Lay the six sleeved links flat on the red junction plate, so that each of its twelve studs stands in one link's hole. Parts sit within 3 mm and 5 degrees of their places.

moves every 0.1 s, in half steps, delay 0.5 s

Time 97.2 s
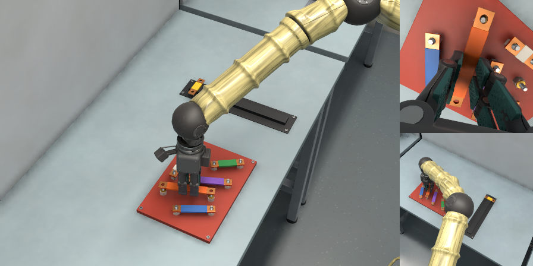C546 R499809500501600500514500599021e594702555

hold
hold
R500500500499500498510
R500500500500500500508
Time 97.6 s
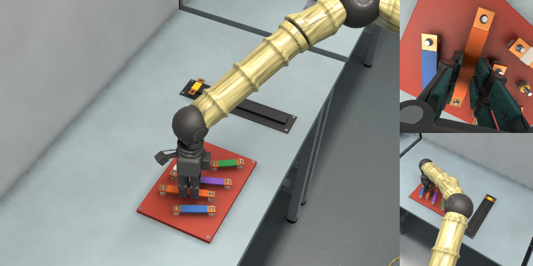C546 R499812500501600500514500599021e593704554

R500500500500500500500
hold
hold
hold
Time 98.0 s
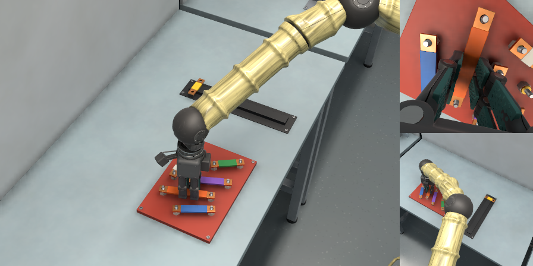C546 R499813500501600500514500599023e593704554

R502482499
R502466501e504482509
R501458512500496500500e507482519
R503462526500490500510
R501470549500484500500
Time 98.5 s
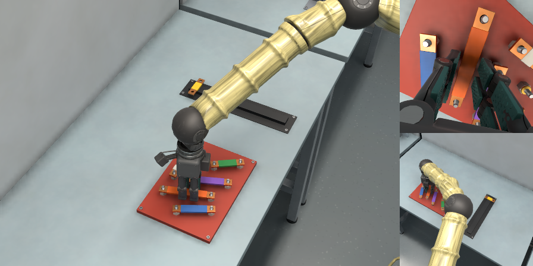C546 R499813500501600500514500599029e593704554

R502478572500476500500
R503490592500470500500
R505496604499466498500e523506573
R504500609499464498500e524514574
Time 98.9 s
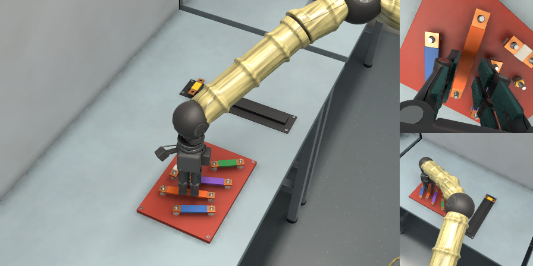C546 R499806502501600500512500599030e595700558

R503500607500464500500e524510568
R503498605500464500500e525510564
R503498607500464500500e526512561
R503502607500464500500e525512556
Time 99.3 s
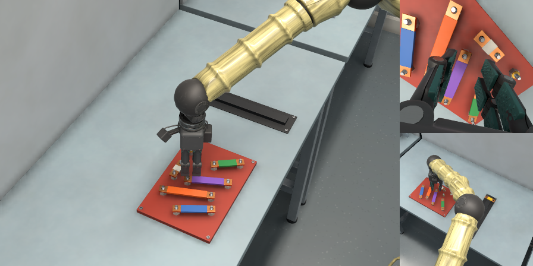C546 R499802519501600500492500600039e599698571

R504502609500464500500e527514555
R505500606502464499500e526516551
R505498606502464499500e527516549
R503498607500464500500e526516545
